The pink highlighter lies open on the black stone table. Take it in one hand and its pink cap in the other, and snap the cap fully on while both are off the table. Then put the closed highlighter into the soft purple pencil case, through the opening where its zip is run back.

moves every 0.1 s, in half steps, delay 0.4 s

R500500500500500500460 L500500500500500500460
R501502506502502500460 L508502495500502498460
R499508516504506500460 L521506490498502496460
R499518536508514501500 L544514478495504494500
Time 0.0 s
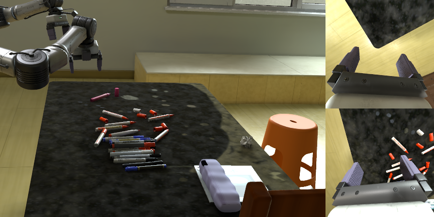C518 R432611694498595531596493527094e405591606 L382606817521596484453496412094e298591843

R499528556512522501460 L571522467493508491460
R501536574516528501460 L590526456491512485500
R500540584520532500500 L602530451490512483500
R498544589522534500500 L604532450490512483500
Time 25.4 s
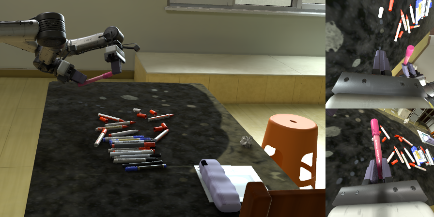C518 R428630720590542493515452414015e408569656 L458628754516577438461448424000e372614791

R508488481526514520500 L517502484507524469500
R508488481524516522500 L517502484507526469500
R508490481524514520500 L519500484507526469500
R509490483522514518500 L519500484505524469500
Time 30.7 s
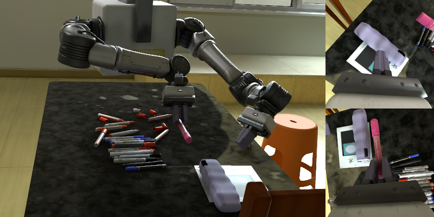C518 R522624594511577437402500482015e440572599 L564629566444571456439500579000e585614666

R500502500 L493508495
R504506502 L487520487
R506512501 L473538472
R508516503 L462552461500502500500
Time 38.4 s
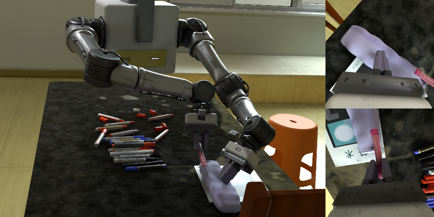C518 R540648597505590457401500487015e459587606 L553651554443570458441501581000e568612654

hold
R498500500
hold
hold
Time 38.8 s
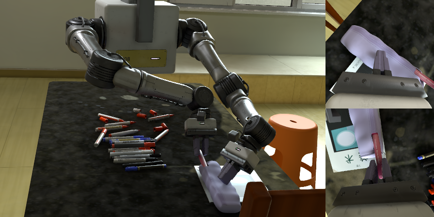C518 R540651595507585447401500487015e460588606 L553651554443570458441501581000e568612654

R500500496
R501500488498500500500
R502500478
R501500472
R501502466
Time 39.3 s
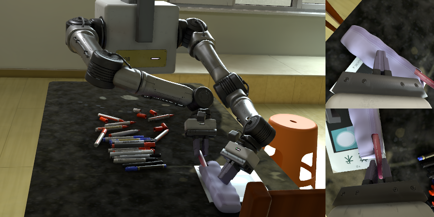C518 R540651595506585447401500487015e460588606 L552651554443570458441501581000e568612654

R503502464
R503502462498500498500
R503502462
R503504462496500500500
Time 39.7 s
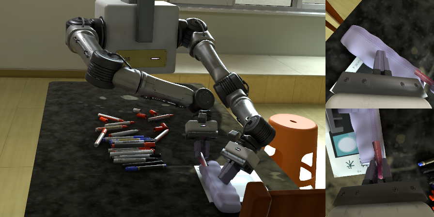C518 R541651589506584447401499487015e460588606 L552651554443570458441501581000e568612654

R503506466494500501500
R503506470494500499500
R502506478496500498500
R501504484
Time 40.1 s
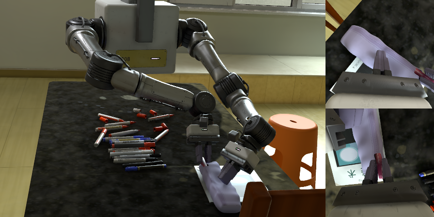C518 R542651582507584446401500487015e460589607 L552651554443570458441501581000e568612654

R501504492498500500500
R500502496
hold
hold
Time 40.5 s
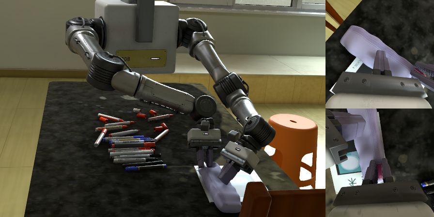C518 R543652576507582443401500487015e461590607 L552651554443570458441501581000e568612654

R500502500500500500515
hold
hold
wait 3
R498500504
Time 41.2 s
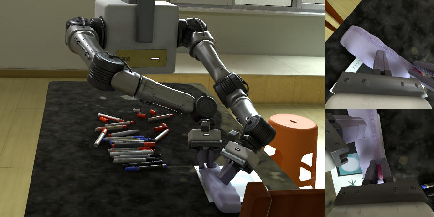C518 R543652575507582443401500487015e461590607 L552651554443570458441501581000e568612654

R499494506
R497486514498500500500
R498474522494500501500
R497472530488500499500
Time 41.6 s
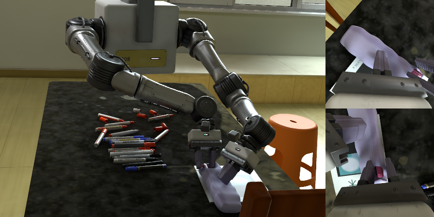C518 R543652575507582443401500487029e461590607 L552651554443570458441501581000e568612654

R497476534480500498500e502478498
R495486533478500498500
R496490524484500497500
R497494512492500499500
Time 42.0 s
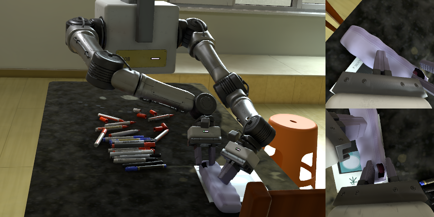C518 R542649578507581441401500487030e461588607 L552651554443570458441501581000e568612654

R498498504496502500500
hold
R500502502500500500500
hold
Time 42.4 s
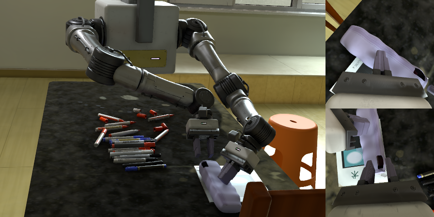C518 R542646584509572431401500487030e461585606 L552651554443570458441501581000e568612654

hold
R500494504 L500500504
R499484506500500500515 L503490506502500500540
R499466512 L509470509502500500540
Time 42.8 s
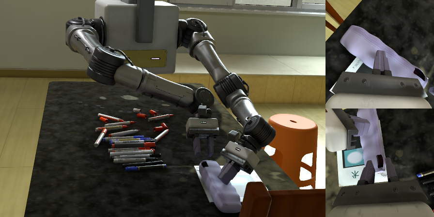C518 R542645584509571430401500488030e461585606 L552651554443570458441501581000e568612654

R497450516 L515450511500500500540
R498434526 L526434516500500500540
R497428536 L532428521500500500540
R495434539 L532434523500500500535
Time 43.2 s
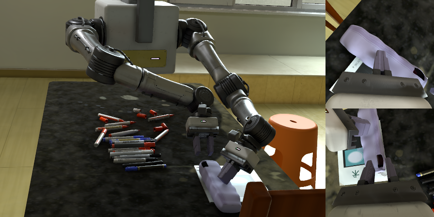C518 R541643585509571430401500488030e461583606 L553650555443571458441500581000e570613655

R497446532e498462500 L528446520
R496464522 L517462514e517496509
R499476514 L511474507
L504492504
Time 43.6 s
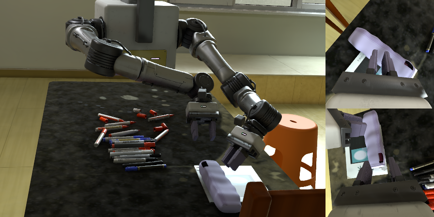C518 R541630591509571430401500487045e459575605 L558637558443571458441500580024e579612659

R500496502
L500500500
hold
hold
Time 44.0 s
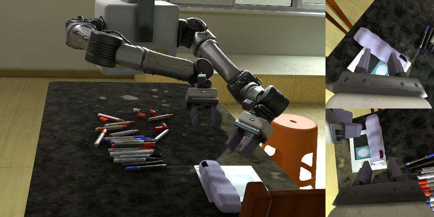C518 R540623595509571430401500487045e460572606 L561630561443571458441500580045e581611661

hold
hold
R500502498 L500500498
hold
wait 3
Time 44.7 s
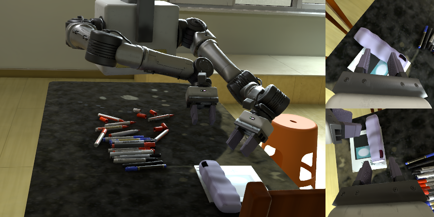C518 R540623595509571430401500488045e460571606 L561630561443571458441500581045e581611661

hold
hold
hold
hold
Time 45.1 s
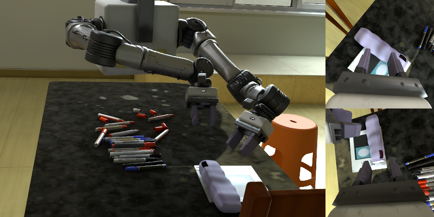C518 R540623595509571430401500488045e460572606 L561630561443571458441500581045e581611660

hold
hold
hold
hold
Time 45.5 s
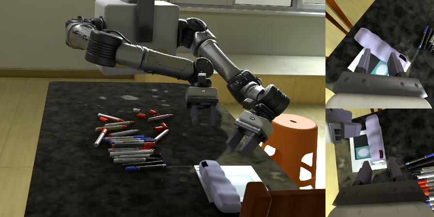C518 R540623595509571430401500488045e460572606 L561630561443571458441500581045e581611660

hold
hold
hold
hold
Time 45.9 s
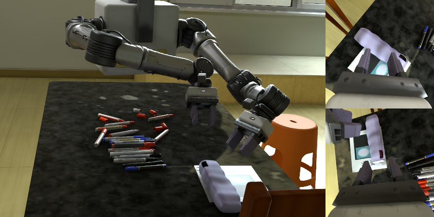C518 R540623595509571430401500488045e460572606 L561630561443571458441500581045e581611660

done
